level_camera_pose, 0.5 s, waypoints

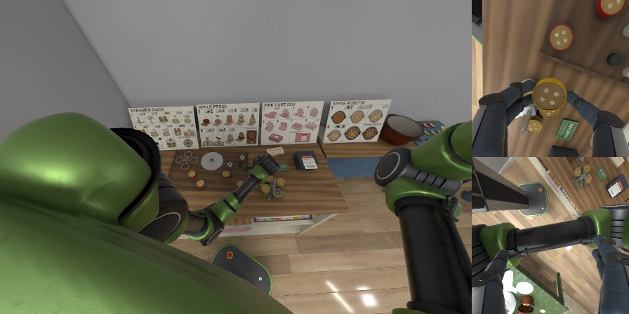R 301 206 17, 0 100 0, 54 0 84, 126, tips 0 -75 146, 12 74 147, -12 74 147. L 121 786 436, 0 100 0, -22 0 97, 43, tips 0 30 145, 12 -30 146, -12 -30 147. Base. Head 33 54. Camera 1706, 0 81 59, 100 0 0
R575551254500600500554500584126t500500500i500500500m500500500 L530697359500600500478500597043t500500500i500500500m500500500 B500500500 E500500

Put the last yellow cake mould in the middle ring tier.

L555691345500600500548500588029t500488497i500510498m500510498
